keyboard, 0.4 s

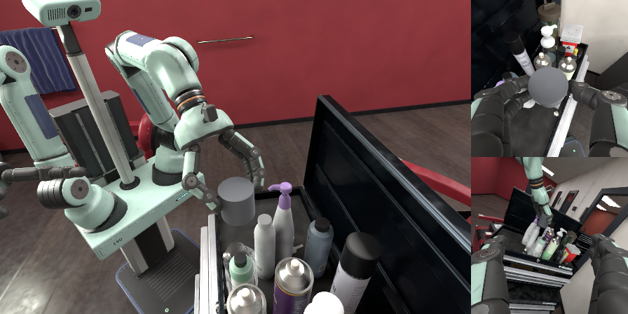R -392 296 357, 99 7 -10, -6 -41 -91, 152, tips 0 -92 177, 15 90 178, -15 90 178. L -26 331 346, 39 72 -57, -83 1 -56, 62, tips 0 42 176, 15 -42 178, -15 -43 178. Camera 1682, -4 58 81, 100 7 0

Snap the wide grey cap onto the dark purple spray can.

L> d9 r4 s12 x15
